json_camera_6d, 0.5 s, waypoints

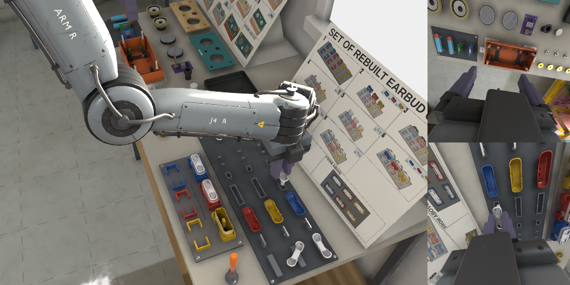R 153 61 921, 1 66 75, -93 28 -23, 18. L -240 -383 1141, 0 66 75, 36 70 -61, 94. Base. Camera 1552, 0 -66 -75
{"right": {"position": [0.153, 0.061, 0.921], "rotation": [0.359, 0.702, -0.615, -0.933, 0.277, -0.229], "gripper": 0.018}, "left": {"position": [-0.240, -0.383, 1.141], "rotation": [0.931, -0.275, 0.238, 0.364, 0.700, -0.614], "gripper": 0.094}, "base": [0.000, 0.000, 0.000]}

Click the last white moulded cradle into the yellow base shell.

{"right": {"position": [0.073, 0.097, 0.851], "rotation": [0.360, 0.702, -0.615, -0.933, 0.274, -0.233], "gripper": 0.012}, "left": {"position": [-0.241, -0.382, 1.141], "rotation": [0.931, -0.275, 0.238, 0.364, 0.700, -0.614], "gripper": 0.094}, "base": [0.000, 0.000, 0.000]}
